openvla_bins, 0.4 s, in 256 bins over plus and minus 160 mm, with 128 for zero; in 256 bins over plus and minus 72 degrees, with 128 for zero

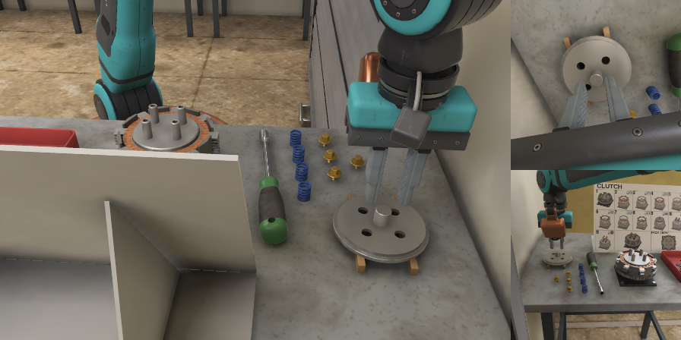R 146 24 502, 0 79 61, -100 -5 6, 24. Camera 391, 0 -79 -61

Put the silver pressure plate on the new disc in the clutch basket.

128 138 135 128 128 128 57
